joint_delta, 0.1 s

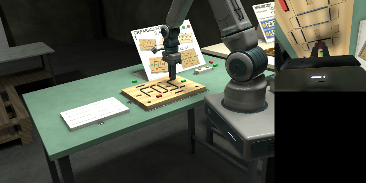R joints 58 21 -7 124 5 36 -81, 240 -361 67, 1 1 -100, 23 -97 0, 13. Torso joints 519. Base. Camera 554 857 517, -10 -92 -38, -98 15 -10

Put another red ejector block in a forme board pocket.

R473512520503490484496496 B500500500
